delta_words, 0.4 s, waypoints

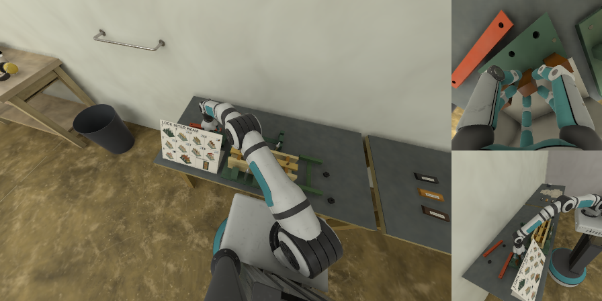R -101 849 625, 0 100 0, -30 0 -95, 40, tips 0 -28 147, 28 -9 147, 17 23 147, -17 23 147, -27 -9 147. Base. Camera 949, 0 86 50, 100 0 0

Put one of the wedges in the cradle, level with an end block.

R right 0 close 17t500508500i493502499m495492499r505492500l508503499
